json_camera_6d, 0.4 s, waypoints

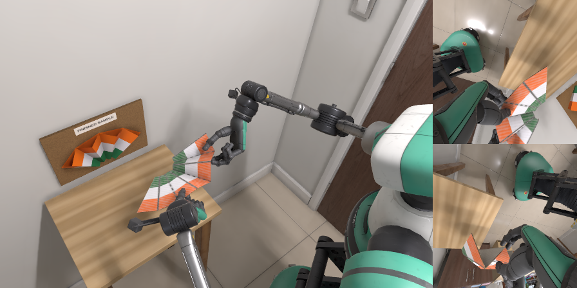R -18 29 979, -82 53 -19, 39 78 49, 33, tips 15 23 124, 24 71 125, 6 71 125, -10 40 66, -22 40 59. L -90 136 900, -9 -55 83, -17 -81 -55, 0, tips 14 -43 124, 22 -54 125, 6 -52 125, -10 -43 56, -22 -42 51. Base. Camera 1002, 6 -68 -73
{"right": {"position": [-0.018, 0.029, 0.979], "rotation": [-0.410, -0.334, 0.849, 0.391, 0.776, 0.494], "gripper": 0.033, "thumb": [0.015, 0.023, 0.124], "index": [0.024, 0.071, 0.125], "middle": [0.006, 0.071, 0.125], "ring": [-0.010, 0.040, 0.066], "little": [-0.022, 0.040, 0.059]}, "left": {"position": [-0.090, 0.136, 0.900], "rotation": [-0.981, 0.193, 0.025, -0.175, -0.814, -0.554], "gripper": 0.000, "thumb": [0.014, -0.043, 0.124], "index": [0.022, -0.054, 0.125], "middle": [0.006, -0.052, 0.125], "ring": [-0.010, -0.043, 0.056], "little": [-0.022, -0.042, 0.051]}, "base": [0.000, 0.000, 0.000]}

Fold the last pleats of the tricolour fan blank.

{"right": {"position": [0.018, 0.014, 0.983], "rotation": [-0.384, -0.346, 0.856, 0.361, 0.797, 0.484], "gripper": 0.033, "thumb": [0.015, 0.023, 0.124], "index": [0.024, 0.071, 0.126], "middle": [0.006, 0.070, 0.125], "ring": [-0.010, 0.040, 0.066], "little": [-0.021, 0.039, 0.060]}, "left": {"position": [-0.085, 0.133, 0.903], "rotation": [-0.974, 0.227, 0.015, -0.195, -0.800, -0.567], "gripper": 0.000, "thumb": [0.018, -0.075, 0.107], "index": [0.020, -0.038, 0.117], "middle": [0.005, -0.032, 0.112], "ring": [-0.010, -0.044, 0.056], "little": [-0.022, -0.042, 0.050]}, "base": [0.000, 0.000, 0.000]}
